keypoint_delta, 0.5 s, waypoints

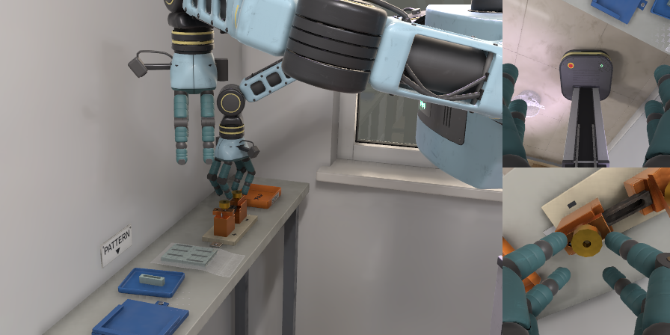R -43 533 1499, 0 100 0, -74 0 -67, 31, tips 19 -24 131, 19 24 131, -19 24 131, -19 -23 131. L -81 258 933, 0 100 0, -8 0 100, 112, tips 19 66 131, 19 -66 131, -19 -66 131, -19 66 131. Base. Camera 618, 0 30 95, 100 -1 0

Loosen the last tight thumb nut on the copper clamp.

R524500501505499432493499568t500500500i500500500m500501500r500500500 L500500500 B500500500
